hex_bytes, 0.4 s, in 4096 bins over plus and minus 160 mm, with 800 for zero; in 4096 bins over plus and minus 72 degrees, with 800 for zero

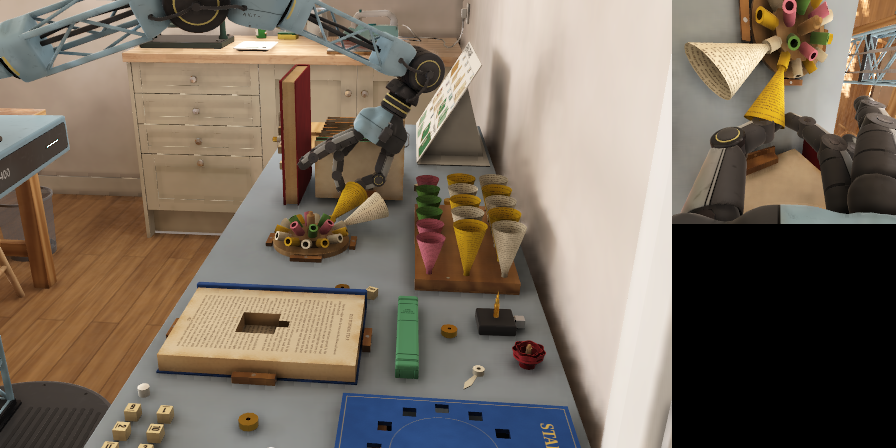R 21 479 1372, -53 84 -12, -85 -52 10, 0, tips 0 -12 175, 30 99 175, 0 8 178, -30 100 175. Base. Camera 1379, 0 38 92, 100 0 0

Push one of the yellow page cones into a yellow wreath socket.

81C80F818800800800FFF8007F580C800800800800811815800800800800800800
